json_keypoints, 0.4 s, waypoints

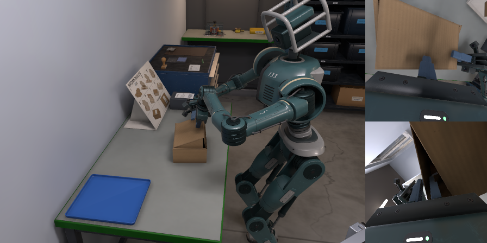R 446 -87 115, 17 98 -6, -34 0 -94, 19. L 431 8 143, 17 -31 -94, -5 -95 30, 0. Base. Camera 502 1295 863, 0 -88 -48, -100 1 -1
{"right": {"points": [425.4, -205.0, 122.5, 452.9, -87.1, 133.5, 439.8, -87.0, 97.3]}, "left": {"points": [410.6, 45.3, 254.9, 430.2, -1.3, 145.7, 431.3, 17.7, 139.6]}, "base": [0.0, 0.0, 0.000]}

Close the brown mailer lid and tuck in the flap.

{"right": {"points": [422.9, -227.0, 118.6, 453.0, -109.6, 134.1, 437.5, -108.9, 91.1]}, "left": {"points": [410.5, 39.9, 252.3, 429.2, -6.7, 142.8, 430.6, 12.4, 136.8]}, "base": [0.1, 0.1, 0.000]}
